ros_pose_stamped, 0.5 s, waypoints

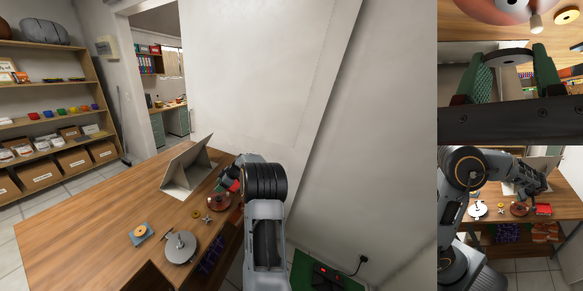R 569 -134 963, 31 47 -83, -83 56 1, 48. Base. Camera 46 127 1511, 80 -39 -46, -44 -90 1
pose: {position: {x: 0.5688, y: -0.1337, z: 0.9627}, orientation: {x: -0.449, y: 0.844, z: 0.141, w: 0.258}}
gripper: {position: 0.0484}
base: {forward: 0.0000, left: 0.0000, turn_left: 0.000}

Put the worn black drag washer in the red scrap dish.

pose: {position: {x: 0.6295, y: -0.2493, z: 0.9198}, orientation: {x: -0.349, y: 0.890, z: 0.106, w: 0.273}}
gripper: {position: 0.0409}
